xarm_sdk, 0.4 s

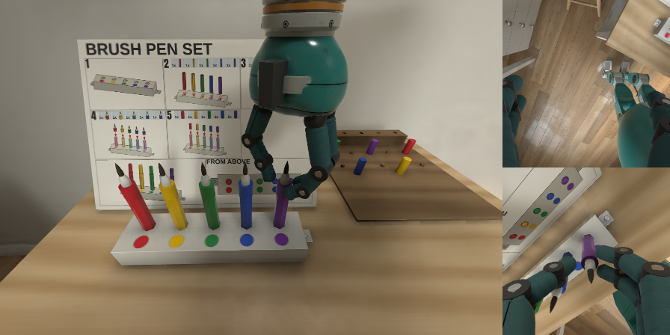R 336 -145 128, -1 -1 -100, -88 -48 1, 21, tips 0 -19 146, 12 18 147, -12 19 146. L 313 358 418, 0 -1 -100, 1 -100 1, 126, tips 0 75 145, 12 -74 147, -12 -74 147. Base. Head -24 37. Camera 188 -35 277, 73 -33 -60, -41 -91 0
right.set_servo_cartesian([335.8, -144.8, 127.6, 179.3, -0.2, -61.3])
right.set_gripper_position(139)
right.move_thumb(0.0, -19.3, 145.6)
right.move_index(11.5, 18.1, 146.5)
right.move_middle(-11.5, 18.6, 146.3)
left.set_servo_cartesian([313.4, 357.7, 418.1, 179.7, -0.1, 0.3])
left.set_gripper_position(850)
left.move_thumb(0.0, 75.1, 145.5)
left.move_index(11.5, -74.1, 146.5)
left.move_middle(-11.5, -74.1, 146.5)
base.move(0.0, 0.0, 0.0)
head.move(-24.0, 36.6)

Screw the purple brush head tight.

right.set_servo_cartesian([335.8, -144.9, 127.7, 179.4, -0.2, -61.5])
right.set_gripper_position(66)
right.move_thumb(0.0, -13.3, 145.6)
right.move_index(11.5, 13.1, 146.5)
right.move_middle(-11.5, 14.7, 146.3)
left.set_servo_cartesian([313.3, 357.7, 418.2, 179.7, -0.1, 0.3])
base.move(-0.1, -0.2, 0.0)
